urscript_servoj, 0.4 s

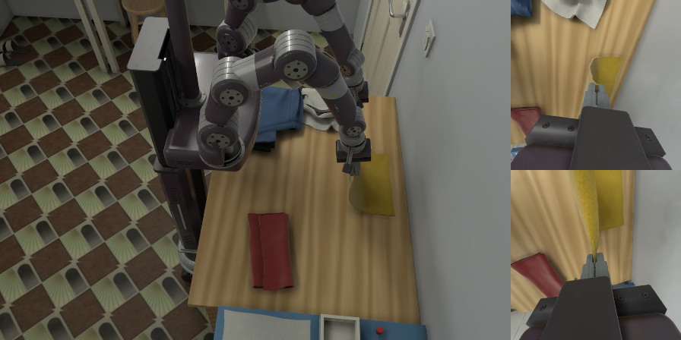R joints -5 15 33 102 -4 18 -81, 452 -157 1042, 20 0 -98, 98 0 20, 6. L joints -19 14 39 93 -11 23 119, 455 69 1042, 21 1 -98, 98 0 21, 5. Torso joints 825. Base. Camera 239 -931 2140, -6 56 -83, 100 10 -1
servoj([-0.0945, 0.2686, 0.5745, 1.7874, -0.0669, 0.3084, -1.4188]) # right
rq_move(239) # right
servoj([-0.3351, 0.2529, 0.6859, 1.6152, -0.1965, 0.3969, 2.0839]) # left
rq_move(240) # left
set_torso([0.825])
set_base([0.000, 0.000, 0.0000])

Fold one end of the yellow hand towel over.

servoj([-0.0974, 0.3117, 0.6195, 1.8275, -0.0140, 0.3249, -1.4625]) # right
rq_move(235) # right
servoj([-0.3460, 0.2903, 0.7216, 1.6680, -0.0644, 0.3991, 1.9802]) # left
rq_move(236) # left
